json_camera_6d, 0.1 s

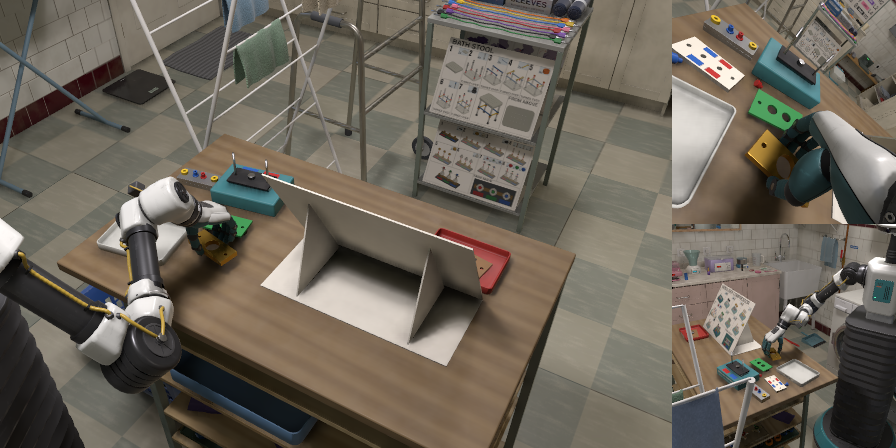R -276 40 1417, 0 76 65, 51 -56 65, 41, tips 15 19 124, 21 77 126, 4 75 125, -12 73 121, -27 73 109. Base. Camera 993, -1 -76 -65
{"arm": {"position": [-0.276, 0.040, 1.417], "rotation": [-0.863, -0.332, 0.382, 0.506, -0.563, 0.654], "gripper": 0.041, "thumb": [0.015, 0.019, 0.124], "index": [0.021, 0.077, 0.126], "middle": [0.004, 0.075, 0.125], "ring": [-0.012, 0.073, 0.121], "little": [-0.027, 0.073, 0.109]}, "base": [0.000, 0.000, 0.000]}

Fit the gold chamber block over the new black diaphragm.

{"arm": {"position": [-0.259, -0.011, 1.430], "rotation": [-0.880, -0.305, 0.364, 0.475, -0.574, 0.668], "gripper": 0.027, "thumb": [0.017, 0.039, 0.120], "index": [0.020, 0.062, 0.123], "middle": [0.004, 0.070, 0.124], "ring": [-0.012, 0.072, 0.121], "little": [-0.027, 0.074, 0.109]}, "base": [0.000, 0.000, 0.000]}
